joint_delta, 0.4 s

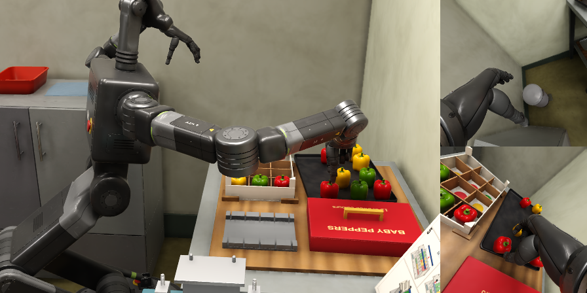R joints 98 62 -80 72 118 -79 -60, 551 -369 900, 0 0 -100, 36 93 0, 31, tips 15 15 125, 15 78 125, 6 44 74, -10 40 66, -22 40 59. L joints -44 80 102 123 96 -99 24, 324 432 1051, 0 0 -100, -100 0 0, 96, tips 15 12 123, 21 -106 124, 4 -106 125, -13 -107 122, -28 -104 102. Torso joints 184. Base. Camera -146 -1572 1517, 28 89 -37, 96 -29 1

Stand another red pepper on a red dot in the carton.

R485505467508513541478499t500500500i500500500m500500500r500500499l500500500 L502501503499501497500500 T499 B500500500
